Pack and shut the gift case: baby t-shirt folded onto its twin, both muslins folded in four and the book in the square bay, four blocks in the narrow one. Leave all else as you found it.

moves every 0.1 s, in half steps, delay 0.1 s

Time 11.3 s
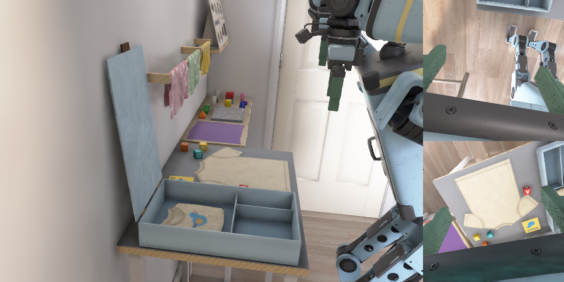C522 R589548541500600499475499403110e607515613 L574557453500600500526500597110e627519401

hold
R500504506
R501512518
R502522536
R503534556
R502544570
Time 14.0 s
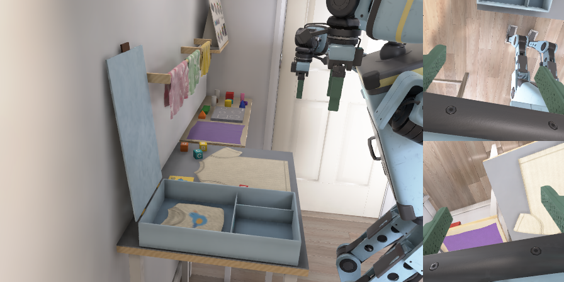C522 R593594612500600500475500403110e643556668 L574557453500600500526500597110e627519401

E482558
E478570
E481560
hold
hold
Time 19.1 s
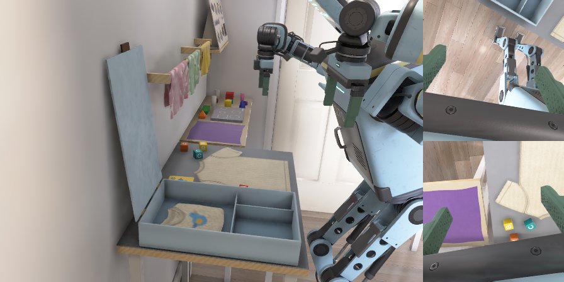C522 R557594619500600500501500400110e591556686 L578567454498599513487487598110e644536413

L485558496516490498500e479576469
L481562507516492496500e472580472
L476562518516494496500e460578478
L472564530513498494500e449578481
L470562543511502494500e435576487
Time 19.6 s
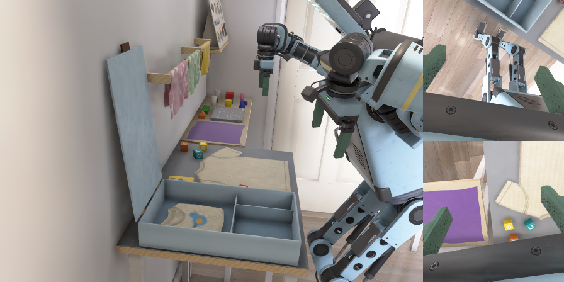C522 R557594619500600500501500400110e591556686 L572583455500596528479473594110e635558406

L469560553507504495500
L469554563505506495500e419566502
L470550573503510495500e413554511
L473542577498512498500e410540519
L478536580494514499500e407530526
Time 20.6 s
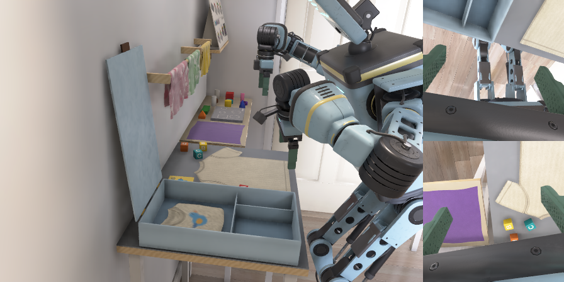C522 R557594619500600500501500400110e591556686 L560606493510597522498478598110e588576418

L497514551485514506500e438480544
L500514542485512508500e447478540
L501512534487510508500e457476537
L500510528487508508500e463480534
L501506522489506508500e470482531
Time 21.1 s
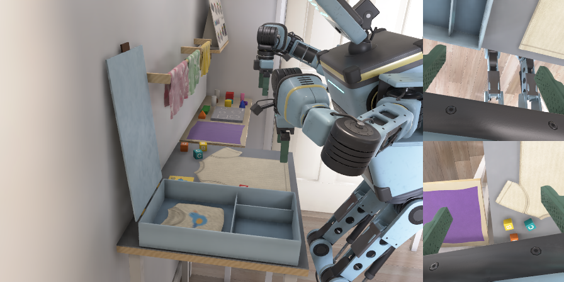C522 R557594619500600500501500400110e591556686 L559610505504600506510493599110e574570429

L500506516493506505500e481480521
L499504510494504503500
L501502506496502503500
L500500502
hold
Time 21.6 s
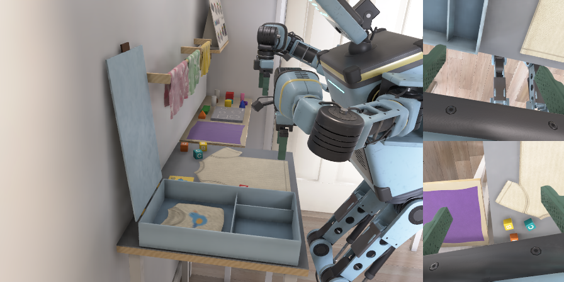C522 R557594619500600500501500400110e591556686 L560611509500600500514500599110e570568433

hold
hold
R494506501500502500497 L502504512500500500497
R486516500 L506510527500500500489
R476530500500504500492 L511518547
R465540499500506500484 L516524564500500500492
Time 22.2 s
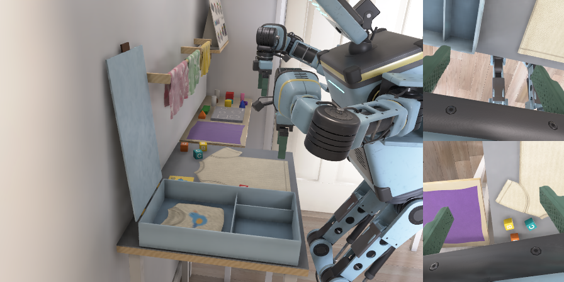C522 R555595619500600500500500400107e591557685 L560612511500600500514500599099e568568435

R459544498500508500500 L517526576
R459546498500508500492 L518528580500500500492e455508577
R459546498500508500500 L520528580e459508579
R459548498500508500491 L520528580502500500491e466512582
R459548498498508502500 L520530578
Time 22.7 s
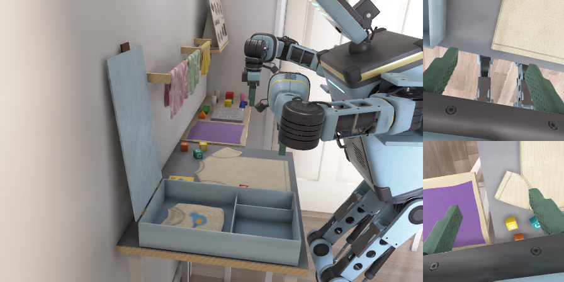C522 R544609618501600500492500400077e584562682 L565620534500600500514500599076e554572460

R461546498498508502493 L520528578500500500492
R465548497500506500500 L520532578500500500500
R469548498500504500493 L520532578502500500493
R477548497e486514490 L521536574
R481548497500502502494e489512492 L521538574500500502492
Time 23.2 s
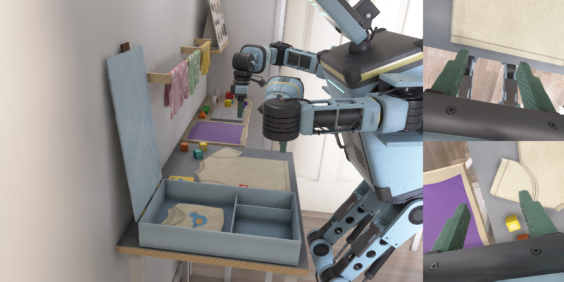C522 R534621618501600500486500401060e580566679 L570628553500600500514500599059e550576479

R483546494e491514493 L521538574500500502500
R483546496500500500493 L521538574502500500492
R485550496 L521538574
R485550496498500500494 L523540571500500500493
R485550496 L520540568
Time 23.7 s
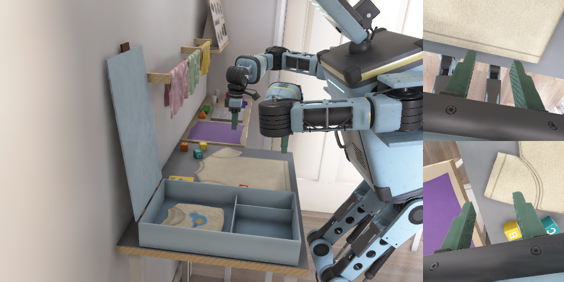C522 R529636617501600500486500401042e576572676 L576640576500600500514500599037e552584505

R485556496500500502496 L520544564502500502496
R489562496 L516548552
R493562497 L512548541
R496550499 L506538527
R498532498 L504526516
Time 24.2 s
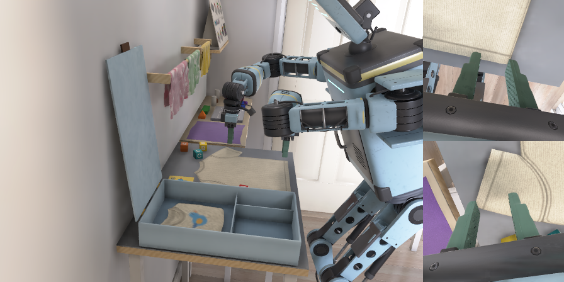C522 R526650616500600500485500401037e574578674 L580651589500600500514500599032e557590517

R500516498 L503512506
R500504500500500500497 L500504500500500500497
L500500498500500500497
hold
R500500500500500500497 L500500500
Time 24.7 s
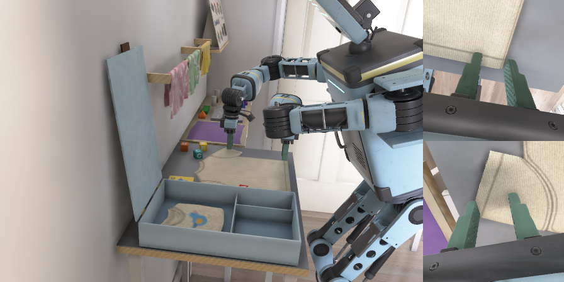C522 R526655616500600500485500401037e574580673 L581655591500600500514500599029e558591519

R500500500500500500497
R500500500500500500497
hold
hold
R500502500 L500502500
R500504498 L500504498
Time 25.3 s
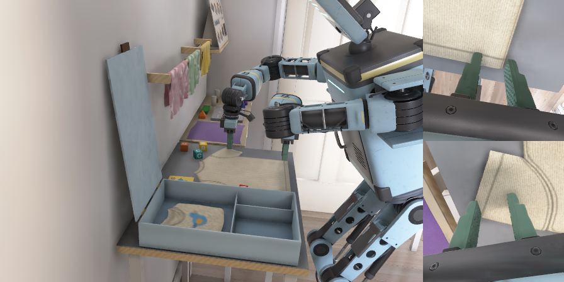C522 R526655616500600500485500401034e574580673 L581655591500600500514500599029e558591519

R500508498 L502508498
R498512500 L502512498
R500514500e495500497 L502514498500502498500
R500514498 L501512496
R500508498498498500500 L501510496
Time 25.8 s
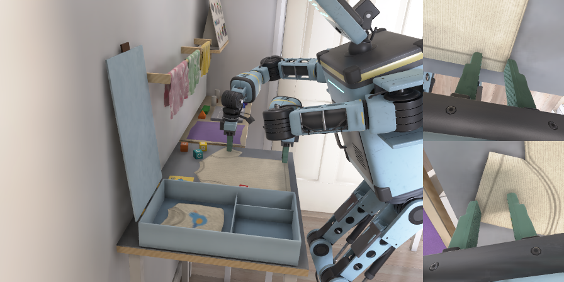C522 R526658616500600500485500401034e573581672 L581658591501600500515500599029e558593518

R500504498 L502506498
R500502500
hold
hold
R500502500
R500504500 L500502500
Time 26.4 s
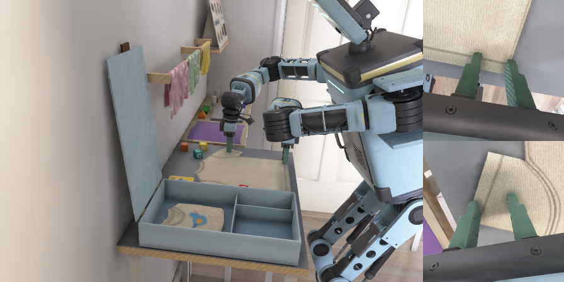C522 R526659616500600499486499401034e573581672 L582659590501600500515500599029e558594518

R500506500 L500504500
R500506500 L500506500
R500506500 L500506500
R500506500 L500506500
R500508500
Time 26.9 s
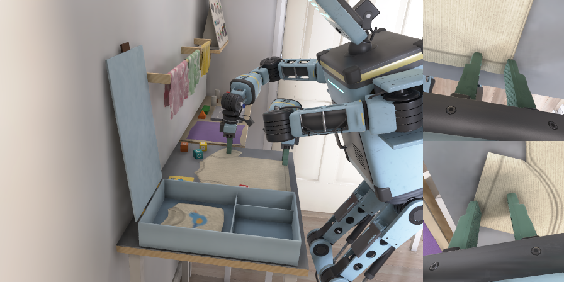C522 R526660616500600500486500401034e573582672 L582660590501600500515500599029e558594518

hold
L500506500
hold
R500506500
hold
hold
L500504500500500500500
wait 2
R500506498500500498494 L500506498500500500495
R499506496 L499506496
R499506494500500500490 L499504496500500500495
